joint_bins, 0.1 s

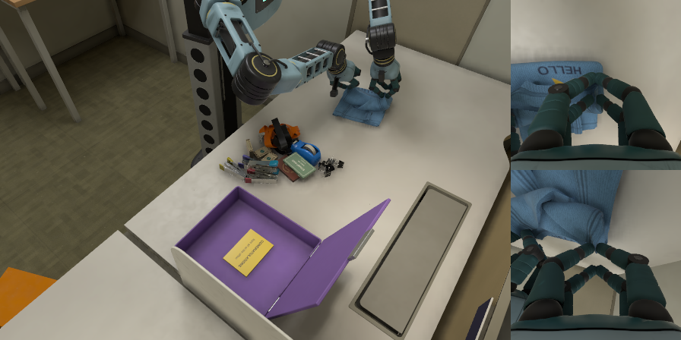R joints 70 44 -97 119 -120 38 76, 407 13 821, 20 62 -76, -97 0 -26, 0, tips 19 -9 129, 19 8 129, -19 6 128, -19 -5 128. L joints 81 6 -100 73 -114 87 73, 533 29 816, 25 27 -93, 97 0 26, 0, tips 19 4 131, 19 -6 132, -19 -10 130, -19 7 131. Torso joints 651. Base. Camera 586 -1025 1563, -29 57 -77, 89 45 0

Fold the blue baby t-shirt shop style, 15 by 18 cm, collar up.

127 128 128 128 128 128 128 0 128 128 128 128 128 128 128 128 128 128 128 128 128 128 128 127 128 128 128 0 128 128 128 128 128 128 128 128 128 128 128 128 128 128 128 128
